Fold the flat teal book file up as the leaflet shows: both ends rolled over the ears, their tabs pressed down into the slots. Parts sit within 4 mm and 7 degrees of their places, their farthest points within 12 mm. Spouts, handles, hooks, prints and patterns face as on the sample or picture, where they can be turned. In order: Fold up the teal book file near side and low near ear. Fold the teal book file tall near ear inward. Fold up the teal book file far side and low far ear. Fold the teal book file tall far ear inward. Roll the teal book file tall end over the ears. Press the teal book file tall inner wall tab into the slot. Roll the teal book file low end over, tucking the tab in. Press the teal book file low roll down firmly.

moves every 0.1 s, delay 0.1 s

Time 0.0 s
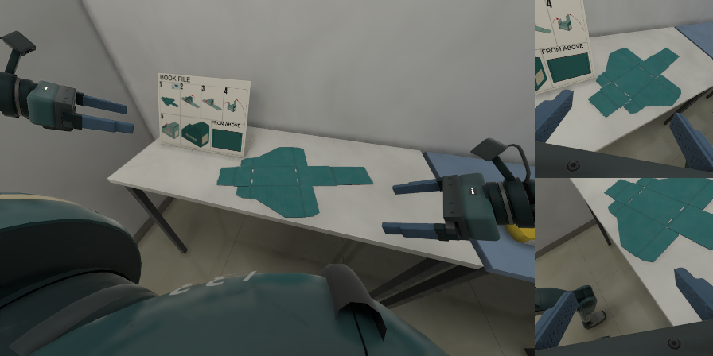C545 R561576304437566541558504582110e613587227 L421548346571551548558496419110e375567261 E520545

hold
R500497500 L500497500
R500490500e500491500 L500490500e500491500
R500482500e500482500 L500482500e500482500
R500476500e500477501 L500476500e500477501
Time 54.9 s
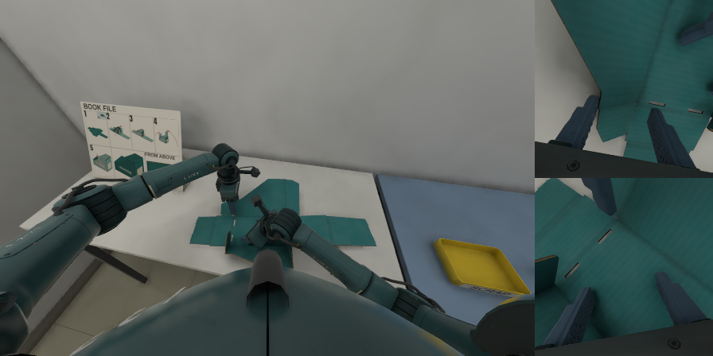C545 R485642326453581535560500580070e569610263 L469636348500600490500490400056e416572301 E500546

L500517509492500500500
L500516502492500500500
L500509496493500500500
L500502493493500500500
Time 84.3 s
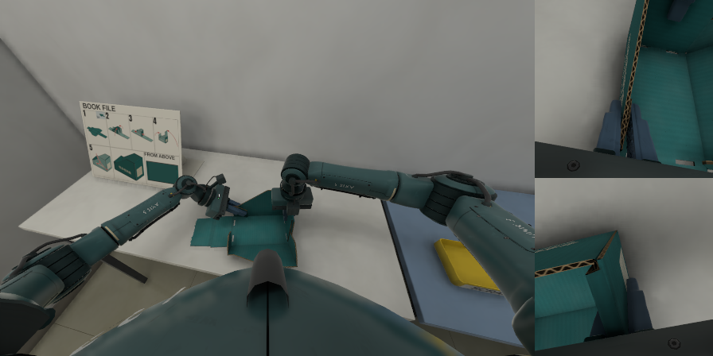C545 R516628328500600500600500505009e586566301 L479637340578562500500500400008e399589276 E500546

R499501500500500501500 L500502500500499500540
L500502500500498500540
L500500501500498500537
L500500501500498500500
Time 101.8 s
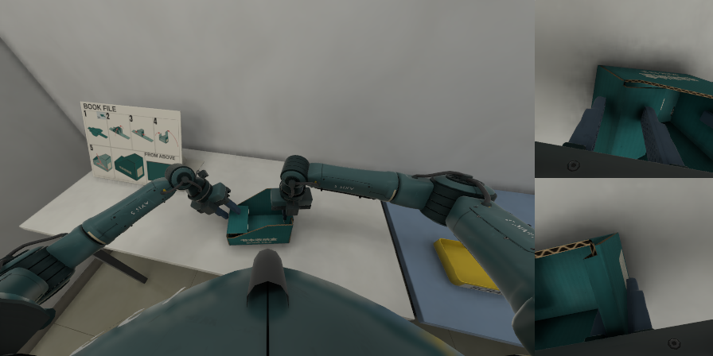C545 R515628329500600504600500504008e586567302 L471631333545589502589455503041e396586277 E500546

L500515501499499519493
L500514502499499518500
L498513502498500519492
L497511502498500519500
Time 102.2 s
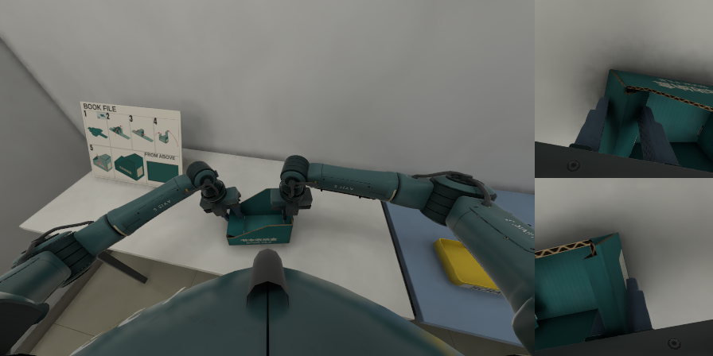C545 R516628329500600504600500504008e586567302 L470635334519598501598481504027e403586284 E500546

L498511501499500517490
R502513498495500497500 L496510501500500512500
R503511498495500496500 L495511501500500506490
R504509498494500495500 L495511501499500502490
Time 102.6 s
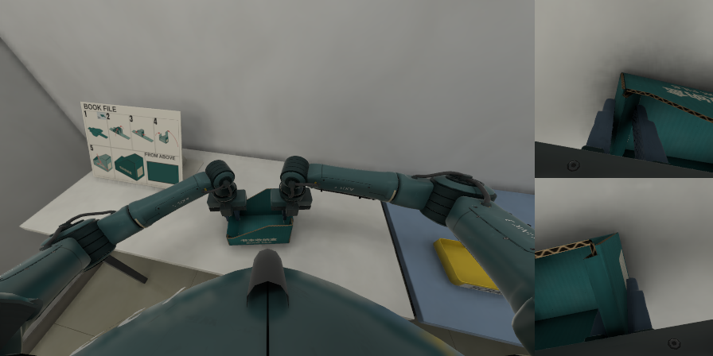C545 R515628329500600505600500504008e585567302 L469636334500600501600500504019e408585289 E500546

R504508497494500494500 L495511501499500501491
L495511501499500500491
R504508497
hold
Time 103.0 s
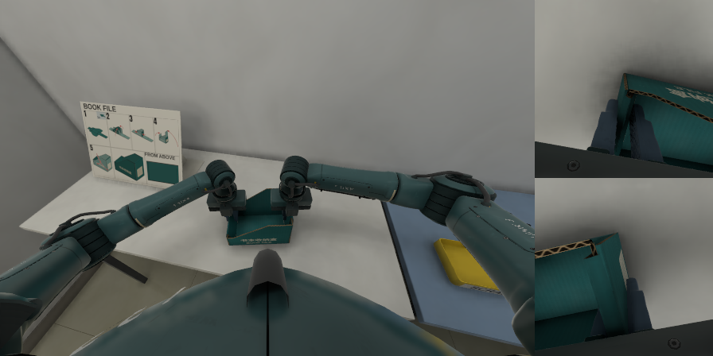C545 R515628329500600505600500504008e585567302 L468636333500600501600500504014e408585289 E500546

R504508497495500494500
hold
L498510501500500500490
hold
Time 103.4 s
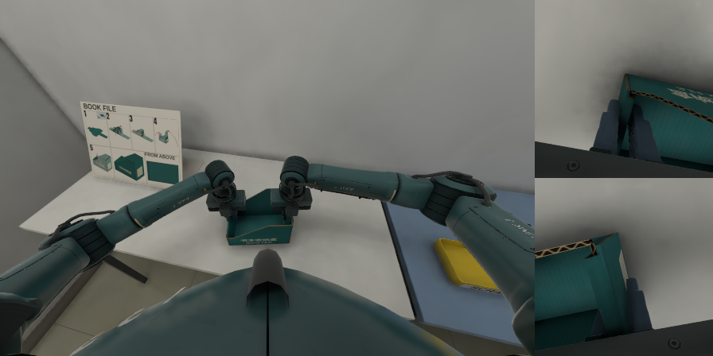C545 R515628329500600505600500504008e586567302 L468637333500600501600500504011e408585289 E500546

L499510501500500501496
hold
L499509501499500500497
L499509501499500500497
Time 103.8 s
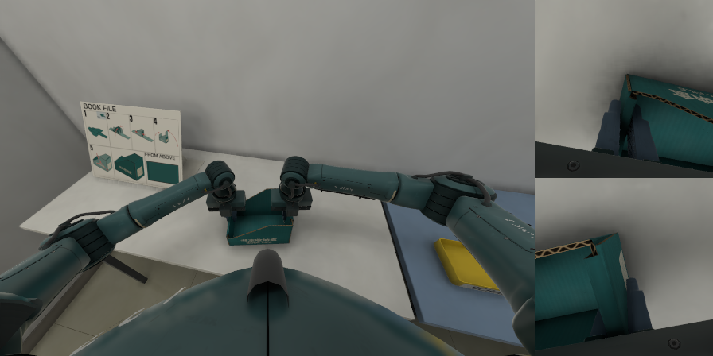C545 R516628329500600505600500504008e586567302 L468637333500600500600500504009e408585289 E500546

hold
L500509501500500500500
hold
hold
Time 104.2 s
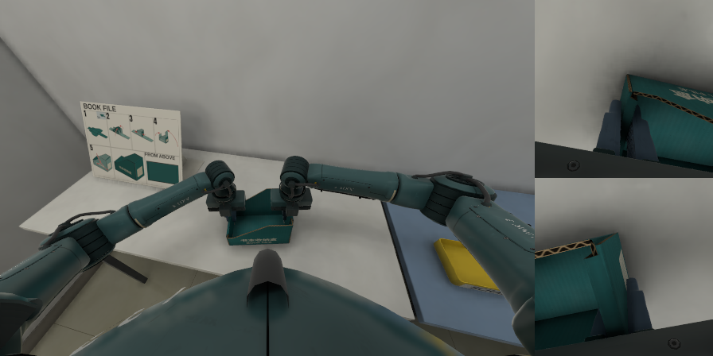C545 R516628329500600505600500504008e586567302 L468637333499600500600501503008e408585289 E500546

hold
hold
hold
R505507497494500492500 L500508500
